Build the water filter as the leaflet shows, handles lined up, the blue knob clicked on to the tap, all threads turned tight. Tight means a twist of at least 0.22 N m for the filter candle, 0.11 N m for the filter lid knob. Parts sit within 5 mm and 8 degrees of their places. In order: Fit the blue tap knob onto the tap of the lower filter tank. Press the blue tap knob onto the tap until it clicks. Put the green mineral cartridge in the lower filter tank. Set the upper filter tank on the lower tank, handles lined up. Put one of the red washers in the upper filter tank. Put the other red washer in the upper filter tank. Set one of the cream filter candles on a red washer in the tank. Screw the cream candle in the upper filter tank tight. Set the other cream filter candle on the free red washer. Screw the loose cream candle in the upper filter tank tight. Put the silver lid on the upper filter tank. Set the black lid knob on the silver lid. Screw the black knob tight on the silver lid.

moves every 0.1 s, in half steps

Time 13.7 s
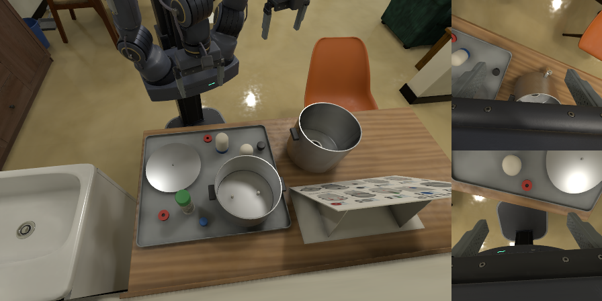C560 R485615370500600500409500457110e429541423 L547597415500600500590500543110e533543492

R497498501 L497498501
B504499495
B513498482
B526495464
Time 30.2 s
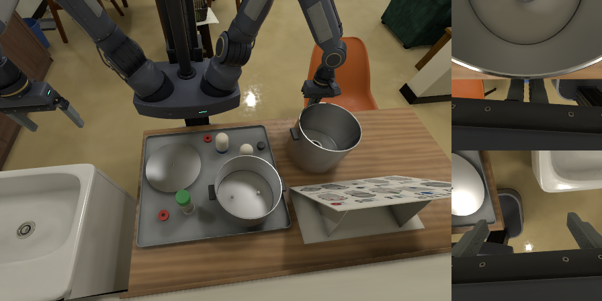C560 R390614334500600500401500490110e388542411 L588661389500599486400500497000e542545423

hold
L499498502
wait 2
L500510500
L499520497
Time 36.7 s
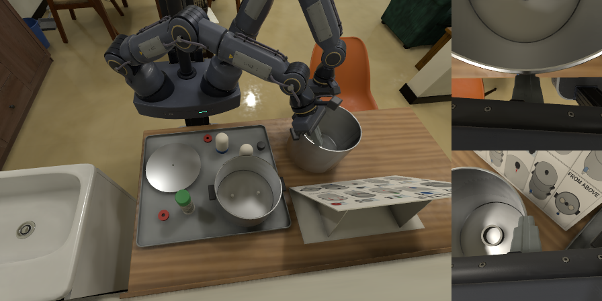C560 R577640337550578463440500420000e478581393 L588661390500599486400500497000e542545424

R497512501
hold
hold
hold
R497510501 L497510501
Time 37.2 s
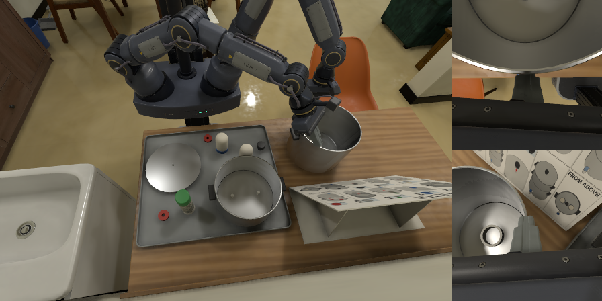C560 R577641337550578463440500420000e478581393 L588661390500599486400500497000e542545424

R497512501 L497520501
R497514501 L498522499
L498518499
L499524497
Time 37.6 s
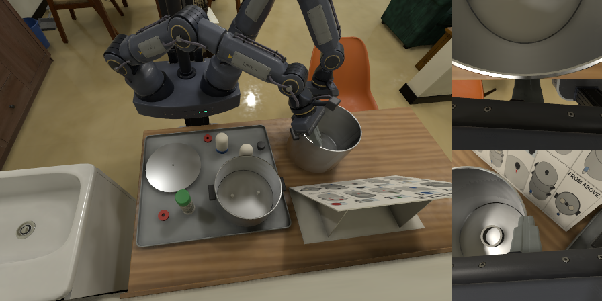C560 R577641337551578463440500420000e478581393 L588663390500599486400500497000e543545421

L499530497
hold
hold
hold
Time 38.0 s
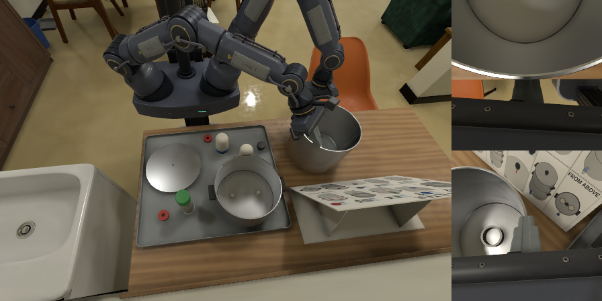C560 R577641337551577462440500420000e478582393 L588663390500599486400500497000e544546420

L499522497
L500514500
L500506500
L499498502
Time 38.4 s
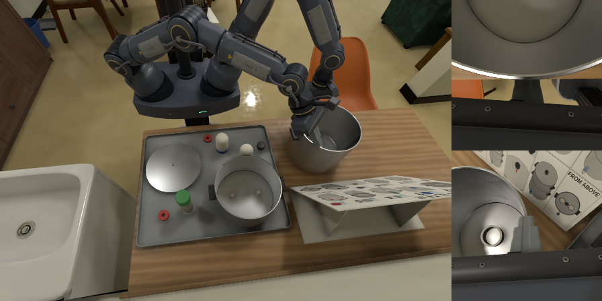C560 R577641337551578463440500420000e478581393 L588663390500599487400500497000e543546421

L499488502
R497510501 L499482502
R497496501 L496492500
R497478501 L496508500
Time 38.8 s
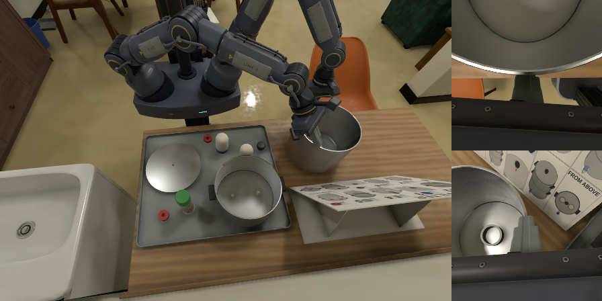C560 R577640337550578463440500420000e478581393 L588662390500599486400500497000e542545423

R494460500 L496510500
R484452502 L497496501
R461454502 L497462501
R437454502 L497428501
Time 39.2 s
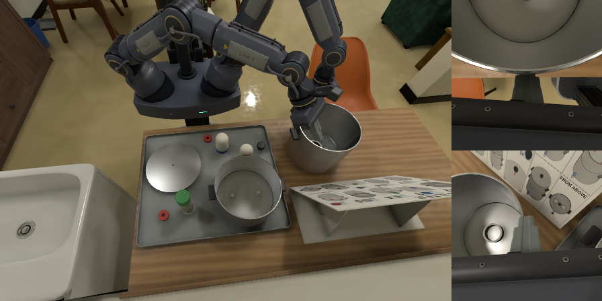C560 R572631336550578463440500420000e474576393 L588658390500599486400500497000e542544425

R415454499e440422516 L497400501
R401454501502502501500e431420518 L492388499500504500510
R393460500503506503500e423426516 L466398478503522499507
R383466498507508505500e418432512 L432416453503542499511
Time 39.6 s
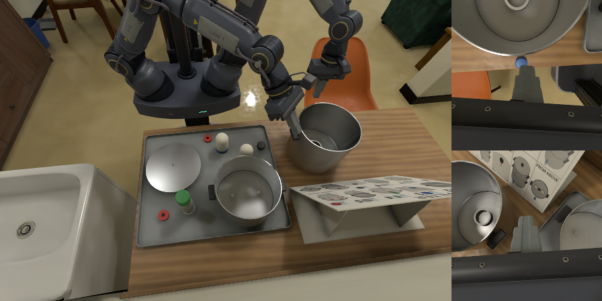C560 R552622336548579463438501421000e460559396 L584637387499599487400500507000e538544446

R373480496510512506500 L408450433503558499500
R364488497512516507500 L396476424504566500510
R363494499514518509500 L393496420504570500500
R366494498514518509500 L395504421503568499507
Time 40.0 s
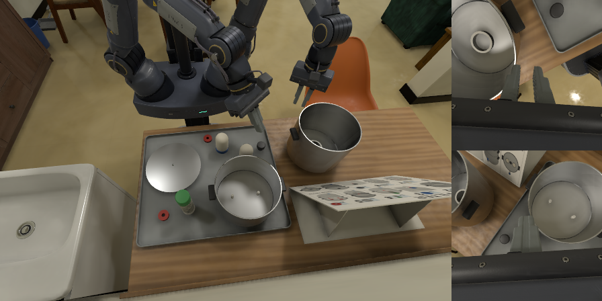C560 R524620336541585465430504429000e442547399 L563633371495599491415500552024e539544445

R364496497514520509500 L395506423503568499500
R363496499514520509500 L395506423503568499506
R363496499515520510500 L396508424501568498500
R361494498515520510500 L393508420501570498507
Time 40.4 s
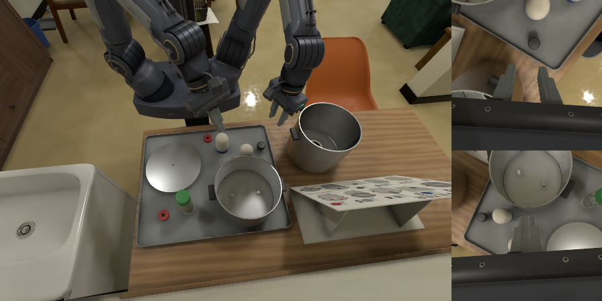C560 R496619335531590469421507440000e425541403 L541635354493600496450500587037e538543429

R363494499515520510500 L395506421501568498500
R363494499514518509500 L397506422501568498506
R363494499514518508500 L397506422499568497500
R364496497516520508500 L399506423499568497506
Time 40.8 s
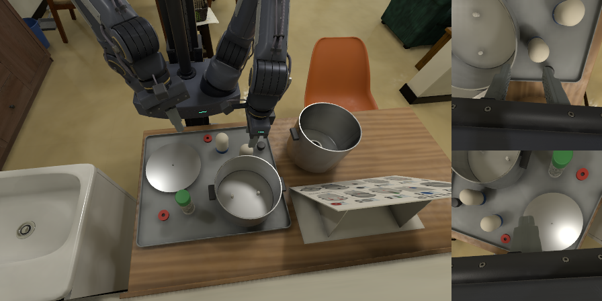C560 R468618335523594475413508451000e408539406 L520636337495600500498500600049e531544410

R365494500515520510500 L399508423499568497500
R361494500515520512500 L396508419499570497507
R365494500514520509500 L400506421496566499500
R365494500514520509500 L402506421496566499506
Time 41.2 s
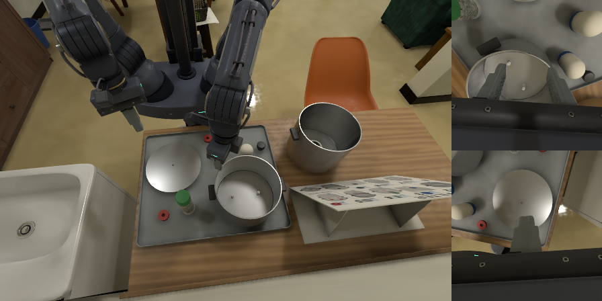C560 R440617335514598483407507465000e395540410 L498638320497600502546500589062e522549391

R363492499514520509500 L398510420497570497500
R365492500514518509500 L400512421497568497506
R363492499515518510500 L405514425496564499500
R365492500515520510500 L416518434498556499500
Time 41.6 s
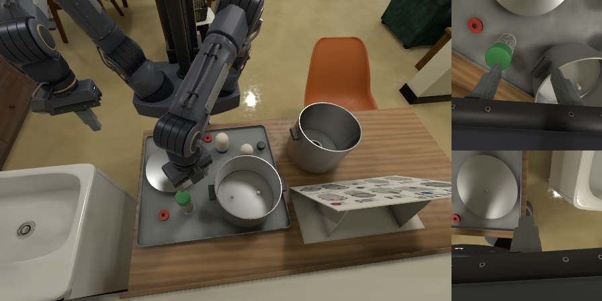C560 R411616335506599492403504478000e388541413 L478641304500600501582499558068e510561375

R378494500514518509500 L438524450498544499500
R397494501512514509500 L463526469497528501500
R418494503508512507500 L483518487
R444494502505508504500e512498490 L497506497
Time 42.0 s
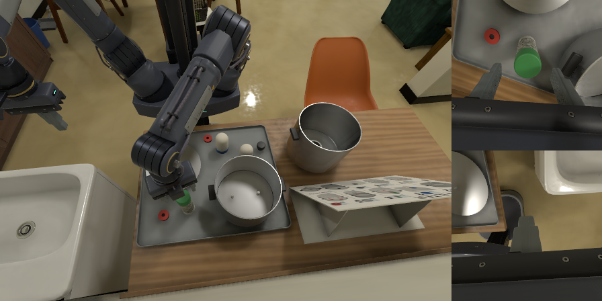C560 R391615335501600499401501488000e387542413 L470645298500600501591500543068e503570367

R471496502503504503500 L502498501498500499500
hold
hold
hold
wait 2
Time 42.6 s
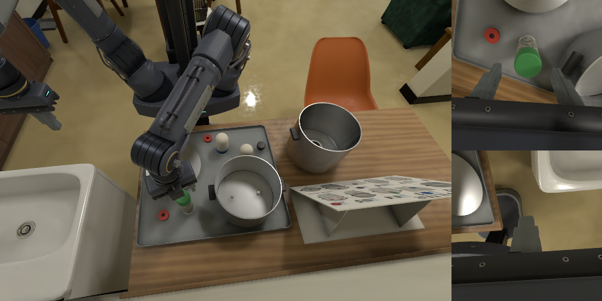C560 R389615335500600500401500489000e388541412 L470645298501600500591499542068e503570367

R505498504 L503498503
R507500503 L505500504
hold
hold
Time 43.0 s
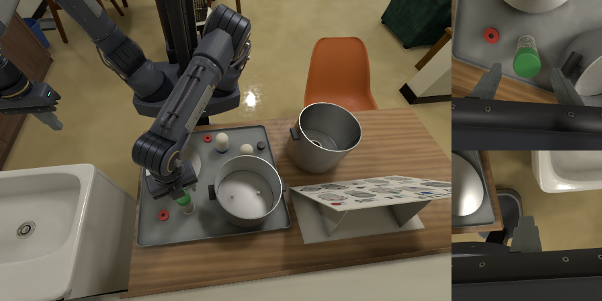C560 R390615335500600500401500489000e388541412 L471645298501600500591499542068e503569367

hold
L501518503
L502538501499500502500
L504550501
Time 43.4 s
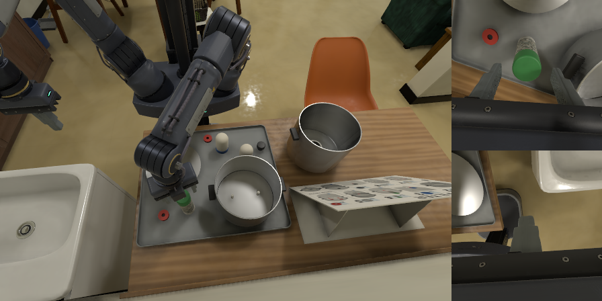C560 R390615335500600500401500489000e388541412 L471649298500600500591500542068e503570366

L504548501
L501540503
L501530503
L501516503
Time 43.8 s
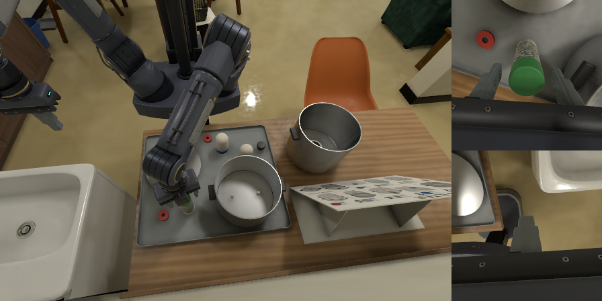C560 R390615335500600500401500489000e388541412 L471658298500600500591500542068e503573365

hold
hold
L501498503500500500467
hold
hold
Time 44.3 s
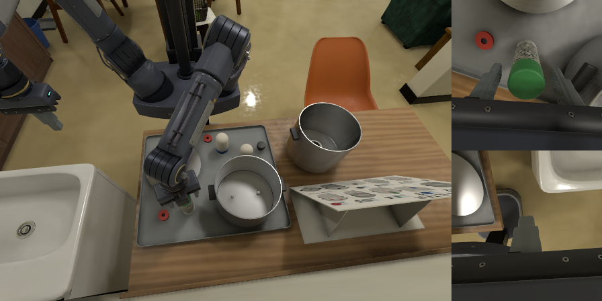C560 R390615335500600500401500489000e388541412 L471659298500600500591500542062e503573364

hold
hold
hold
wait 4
L501472503
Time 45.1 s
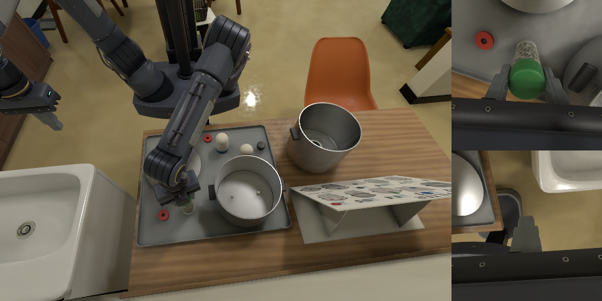C560 R390615335500600500401500489000e388541412 L471659298500600500591500542043e503573364

L503440503
L507404509500498500500
L519384518500496500500
L535376531500492500500
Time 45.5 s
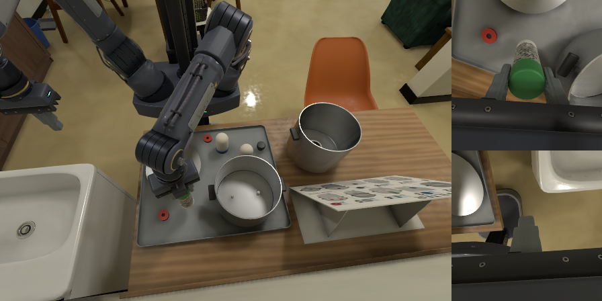C560 R389615335500600500401500489000e388541412 L472642299500600500590500544043e505567369

L551388545500488500500
L569404561500484500500
L583426573500480500500
L597446582500478500500
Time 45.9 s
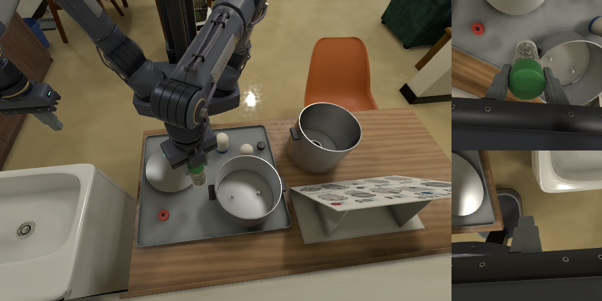C560 R390615335500600500401500489000e388541412 L486622311500600500585500553043e515554383

L601464588500476500500
L604476587500476500500
R501498503 L609482585500474500500
L615484581503474499500
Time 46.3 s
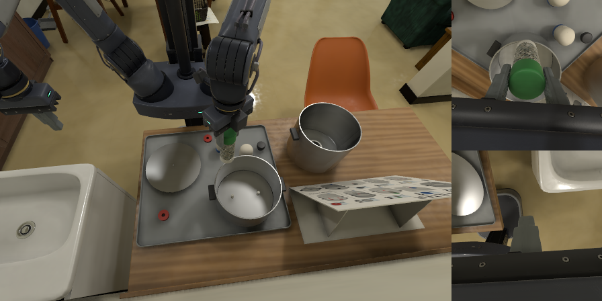C560 R390615335500600500401500489000e389541412 L507616328500600499574501567043e528545403

L617486575503474499500
L617486564501476498500
L621484559500476500500
L625484554500474500500
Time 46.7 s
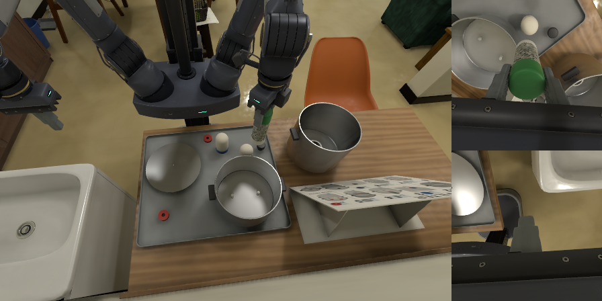C560 R390615335500600500401500489000e389541412 L532613342500600500561500579043e536543419

L629484549500474500500
L628484541501476498500
L630484535501476498500
L628486530500476500500
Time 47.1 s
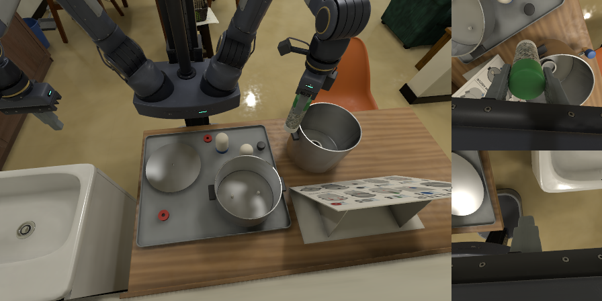C560 R390615335500600500401500489000e389541412 L559610350500600500546500589043e539543426

L632488529500476500500
L627492527501478498500
L611498523499480497500
L585508520499484497500
